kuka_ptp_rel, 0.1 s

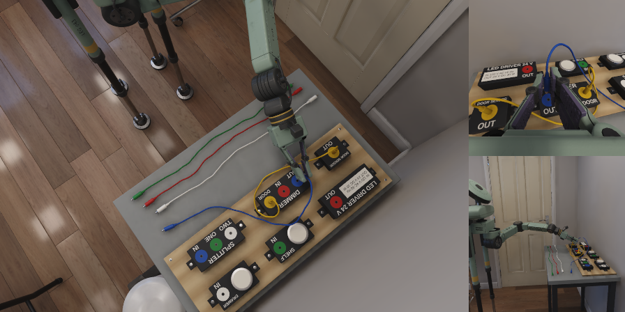R joints -67 100 90 99 116 32 -42, 935 107 122, 88 -18 -44, -20 -98 0, 11. Torso joints 570. Base. Camera 983 -157 1011, -21 16 -96, 60 80 0

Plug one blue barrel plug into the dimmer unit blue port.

PTP_REL {A1 0.00, A2 -1.50, A3 0.00, A4 0.33, A5 2.70, A6 0.16, A7 -1.32}
GRIP(0.1)
